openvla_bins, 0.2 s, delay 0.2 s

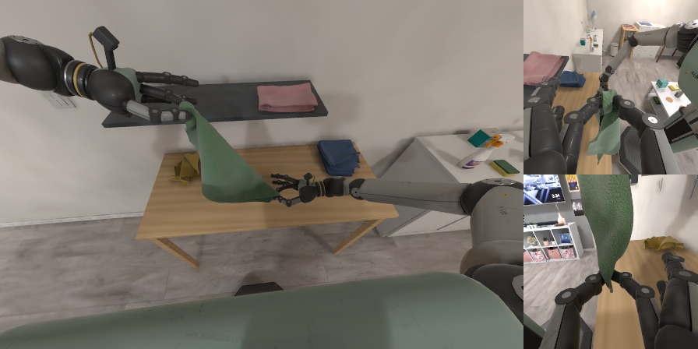R 61 80 678, -99 15 7, -8 -78 62, 0, tips 0 -12 145, 23 78 145, 0 3 147, -23 77 145. L -164 -132 361, 93 22 30, 2 78 -62, 0, tips 0 10 146, 23 -78 145, 0 -7 148, -23 -78 145. Base. Head -6 52. Camera 764, 0 -61 -79

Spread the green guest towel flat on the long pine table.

145 128 119 130 140 120 0 128 128 128 128 128 128 128 128 128 128 128 128 116 143 136 128 121 133 1 128 128 128 128 128 128 128 128 128 128 128 128 128 128 128 128 128
